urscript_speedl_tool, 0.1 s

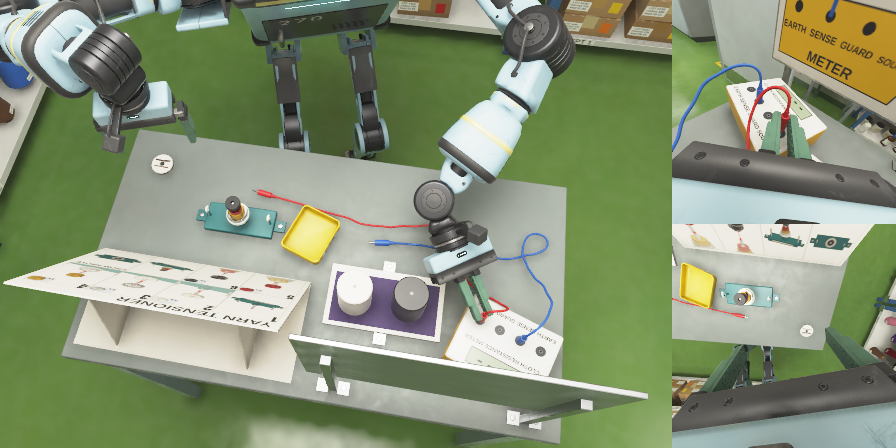R -327 831 497, 0 100 0, -99 0 -15, 110. L 221 986 239, 38 35 -86, -92 1 -40, 10. Camera 1080, -3 92 38, 100 3 0

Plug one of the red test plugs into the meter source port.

speedl(in_tool([0.000, 0.000, 0.000, 0.00, 0.00, 0.00]), a=5) # right
rq_move(0) # right
speedl(in_tool([-0.044, 0.005, 0.015, 0.00, 0.00, 0.00]), a=5) # left
rq_move(255) # left
